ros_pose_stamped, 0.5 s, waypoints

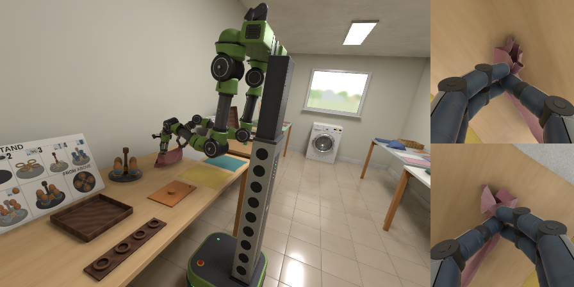R 532 -101 935, 18 0 -98, -80 -58 -15, 0, tips 0 -7 145, 12 2 147, -12 3 147. L 529 121 934, 18 1 -98, 81 -57 14, 0, tips 0 6 145, 12 -1 146, -12 -3 147. Base. Camera -323 1123 1381, 41 -87 -26, -89 -45 11
right_pose: {position: {x: 0.5317, y: -0.1015, z: 0.9351}, orientation: {x: -0.886, y: 0.455, z: -0.078, w: 0.042}}
right_gripper: {position: 0.0000}
right_thumb: {thumb_x: 0.0000, thumb_y: -0.0075, thumb_z: 0.1455}
right_index: {index_x: 0.0115, index_y: 0.0020, index_z: 0.1465}
right_middle: {middle_x: -0.0115, middle_y: 0.0030, middle_z: 0.1474}
left_pose: {position: {x: 0.5292, y: 0.1210, z: 0.9344}, orientation: {x: 0.883, y: 0.461, z: 0.080, w: 0.039}}
left_gripper: {position: 0.0000}
left_thumb: {thumb_x: 0.0000, thumb_y: 0.0062, thumb_z: 0.1448}
left_index: {index_x: 0.0115, index_y: -0.0011, index_z: 0.1461}
left_middle: {middle_x: -0.0115, middle_y: -0.0031, middle_z: 0.1471}
base: {forward: 0.0000, left: 0.0000, turn_left: 0.000}

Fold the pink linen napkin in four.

right_pose: {position: {x: 0.5013, y: -0.1022, z: 0.9039}, orientation: {x: -0.888, y: 0.435, z: -0.137, w: 0.066}}
right_thumb: {thumb_x: 0.0000, thumb_y: 0.0174, thumb_z: 0.1309}
right_index: {index_x: 0.0115, index_y: -0.0174, index_z: 0.1360}
right_middle: {middle_x: -0.0115, middle_y: -0.0168, middle_z: 0.1368}
left_pose: {position: {x: 0.4997, y: 0.1219, z: 0.9038}, orientation: {x: 0.883, y: 0.442, z: 0.142, w: 0.065}}
left_thumb: {thumb_x: 0.0000, thumb_y: -0.0172, thumb_z: 0.1309}
left_index: {index_x: 0.0115, index_y: 0.0158, index_z: 0.1369}
left_middle: {middle_x: -0.0115, middle_y: 0.0163, middle_z: 0.1371}
base: {forward: 0.0000, left: -0.0001, turn_left: 0.000}
